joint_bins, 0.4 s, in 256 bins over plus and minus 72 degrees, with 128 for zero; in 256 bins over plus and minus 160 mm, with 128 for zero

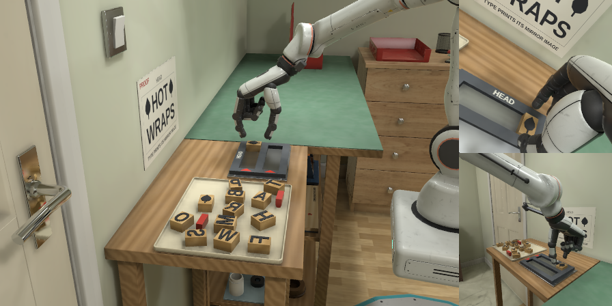R joints 25 1 117 28 43 -68, 575 -121 865, -1 9 -100, 99 12 0, 30, tips 21 31 177, 22 102 178, 9 62 105, -14 57 94, -31 56 84. Torso joints 342. Base. Camera 286 1058 1320, 27 -88 -39, -96 -29 -1

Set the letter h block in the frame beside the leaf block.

112 117 138 126 129 126 56 128 128 128 128 128 128 128 128 128 128 128 128 128 128 128 128 128 128 128
